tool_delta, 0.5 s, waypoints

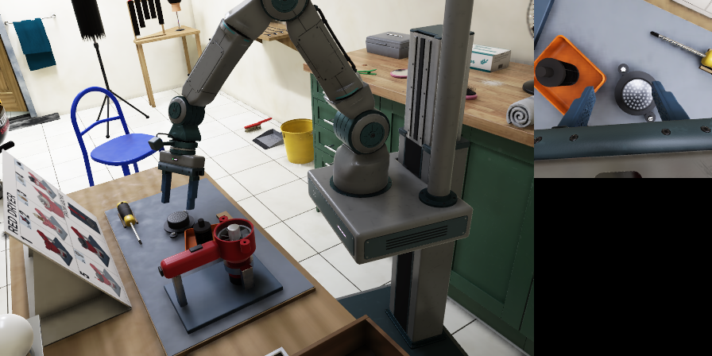R -274 549 925, -21 91 -35, -86 0 51, 72. Base. Camera 647, -4 48 88, 100 9 0

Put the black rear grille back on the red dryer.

R488521506497499505503 B500500500
